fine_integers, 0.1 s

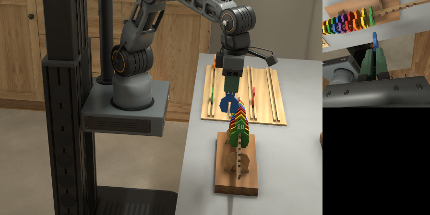R 384 -358 285, 0 1 -100, -8 -100 -1, 6. Base. Camera 299 -1675 888, -7 89 -46, 100 9 2
38405,-35788,28497,-31338,1275,41,560,0,0,0

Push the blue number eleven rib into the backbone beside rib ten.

38534,-37501,28109,-31477,593,-10,21,1,0,0
